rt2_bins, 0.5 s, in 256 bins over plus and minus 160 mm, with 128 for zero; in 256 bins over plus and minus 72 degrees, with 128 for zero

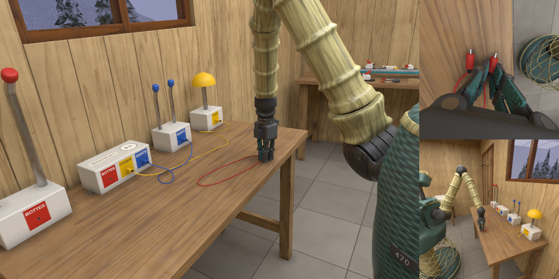R 181 -637 19, 0 -1 -100, -23 97 -1, 13. Base. Camera 662 320 548, -23 -89 -38, -95 28 -8

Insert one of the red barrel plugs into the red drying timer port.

0 149 130 158 128 128 131 254 128 128 128
